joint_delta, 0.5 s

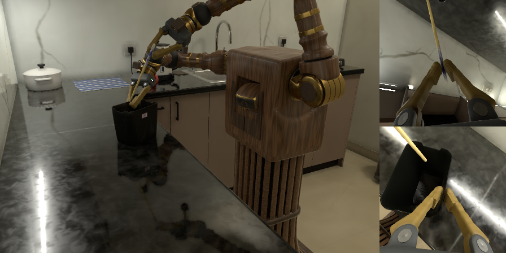R joints 89 58 102 120 71 60 38, 518 -165 975, 58 40 -71, 51 -86 -7, 2. L joints 172 -11 45 102 -70 -51 139, 482 -3 1176, 85 19 -50, -48 68 -55, 6. Torso joints 308. Camera 785 910 1301, -39 -85 -35, -91 42 0

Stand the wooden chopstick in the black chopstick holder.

R500500500499501500499498 L510496526523429475542501
